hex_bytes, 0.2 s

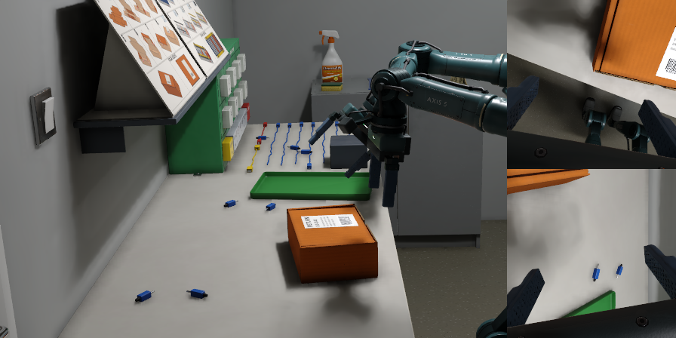R 157 501 1822, -72 69 -5, -69 -72 -5, 110. L 221 482 1481, -11 99 0, -7 0 100, 110. Base. Camera 667, -2 28 96, 100 6 0

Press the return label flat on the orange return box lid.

done
